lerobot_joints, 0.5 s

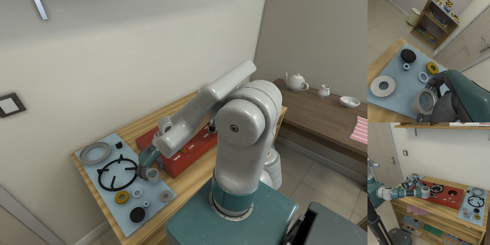R joints 71 55 -76 120 91 -58 -19, 431 -52 915, 1 1 -100, 19 98 1, 49, tips 15 14 124, 23 78 125, 6 78 125, -10 40 61, -21 40 55. Torso joints 658. Base. Camera -24 183 1558, 57 -55 -61, -71 -70 -4
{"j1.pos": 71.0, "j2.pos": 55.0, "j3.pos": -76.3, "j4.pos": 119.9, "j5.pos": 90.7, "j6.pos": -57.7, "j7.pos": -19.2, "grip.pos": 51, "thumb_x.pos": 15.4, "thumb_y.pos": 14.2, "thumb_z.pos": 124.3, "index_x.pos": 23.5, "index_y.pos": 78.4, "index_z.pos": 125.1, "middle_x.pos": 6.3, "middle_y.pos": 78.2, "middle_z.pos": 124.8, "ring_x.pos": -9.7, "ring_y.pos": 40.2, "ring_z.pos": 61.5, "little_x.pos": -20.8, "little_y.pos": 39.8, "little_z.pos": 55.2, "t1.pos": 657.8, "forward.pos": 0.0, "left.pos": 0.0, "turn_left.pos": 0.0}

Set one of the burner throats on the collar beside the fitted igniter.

{"j1.pos": 77.3, "j2.pos": 57.6, "j3.pos": -69.8, "j4.pos": 110.8, "j5.pos": 105.8, "j6.pos": -68.6, "j7.pos": -31.8, "grip.pos": 36, "thumb_x.pos": 16.2, "thumb_y.pos": 28.8, "thumb_z.pos": 122.3, "index_x.pos": 22.6, "index_y.pos": 70.7, "index_z.pos": 124.1, "middle_x.pos": 6.3, "middle_y.pos": 70.2, "middle_z.pos": 123.8, "ring_x.pos": -9.7, "ring_y.pos": 40.7, "ring_z.pos": 58.1, "little_x.pos": -21.1, "little_y.pos": 40.4, "little_z.pos": 52.4, "t1.pos": 657.8, "forward.pos": 0.0, "left.pos": 0.1, "turn_left.pos": 0.0}
